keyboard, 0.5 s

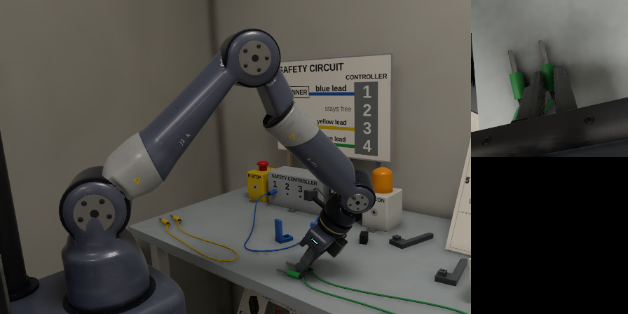R 126 446 891, -43 84 34, 62 0 78, 13. Base. Camera 462, -1 21 98, 100 7 0

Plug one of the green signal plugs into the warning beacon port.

> d16 r49 w17 e15 x13
